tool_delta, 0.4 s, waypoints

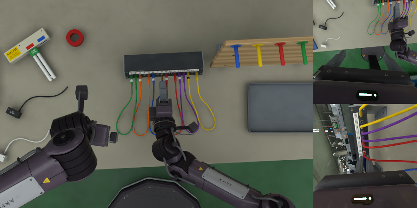R 13 1196 182, -4 35 94, 2 94 -35, 6. L -168 949 24, 0 100 0, 99 0 -13, 110. Camera 1296, -1 99 10, 100 1 0

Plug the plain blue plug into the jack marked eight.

R500500511500499500494 L500500500
